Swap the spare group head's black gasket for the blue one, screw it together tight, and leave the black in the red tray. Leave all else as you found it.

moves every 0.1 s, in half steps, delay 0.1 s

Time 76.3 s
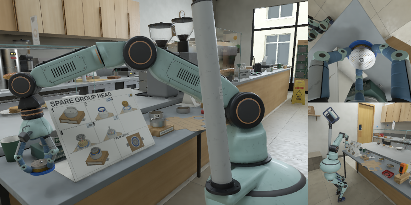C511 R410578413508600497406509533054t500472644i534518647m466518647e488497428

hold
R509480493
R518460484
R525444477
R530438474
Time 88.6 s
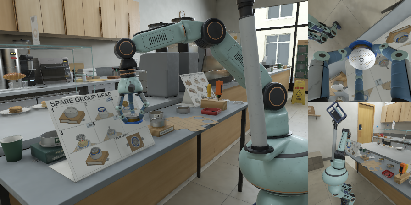C511 R478553457508600497406509533054t500472644i534518647m466518647e555477483

hold
B500498500
B500496500
B501495500
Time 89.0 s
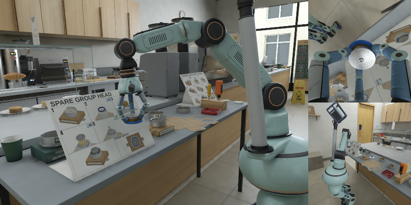C511 R478553458508600497406509533054t500472644i534518647m466518647e556477483

B501494500
B501493500
B501492500
B501491500
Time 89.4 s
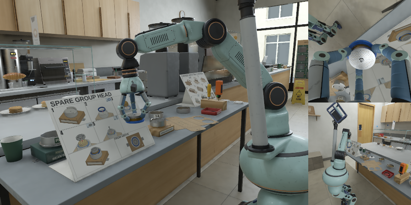C511 R480553459508600497406509533054t500472644i534518647m466518647e557477485

B501491500
B501490499
B501490500
B501490500
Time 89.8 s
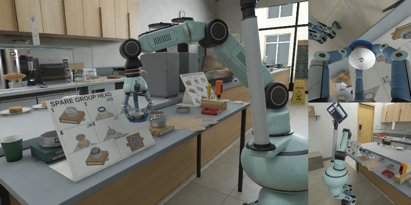C511 R483553463508600497406509533054t500472644i534518647m466518647e560477488

B502490500
B502490500
B501490500
B501490500
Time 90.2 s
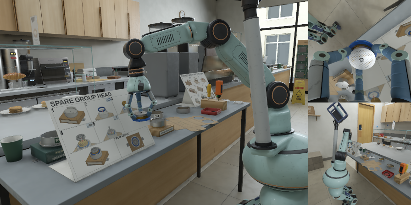C511 R486553466508600497406509533054t500472644i534518647m466518647e563477492

B501490500
B501491500
B501492500
B501493500
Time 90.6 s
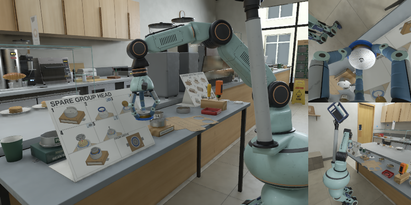C511 R489553469508600497406509533054t500472644i534518647m466518647e566477495

B501494500
B501495500
B501496500
B500497500
